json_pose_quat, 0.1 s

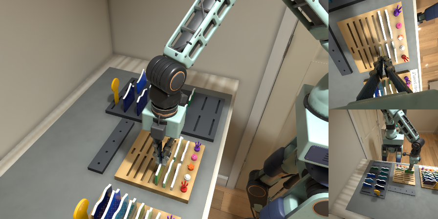R 453 260 101, 0 0 -100, -100 -1 0, 5. Base. Camera 308 710 688, 23 -72 -65, -94 -34 4
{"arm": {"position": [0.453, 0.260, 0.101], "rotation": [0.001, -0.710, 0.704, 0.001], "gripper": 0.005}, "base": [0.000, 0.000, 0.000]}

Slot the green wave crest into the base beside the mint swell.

{"arm": {"position": [0.453, 0.260, 0.095], "gripper": 0.000}}
